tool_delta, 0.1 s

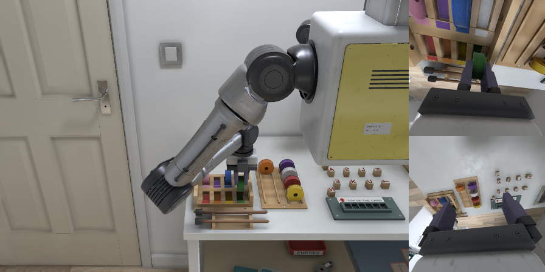R 337 496 1272, 0 100 0, 100 0 -1, 94. L 108 730 1023, 0 100 0, 100 0 -1, 20. Base. Camera 824, -1 49 87, 100 1 0

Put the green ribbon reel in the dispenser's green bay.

R500500500 L499500506500500500492 B500500500
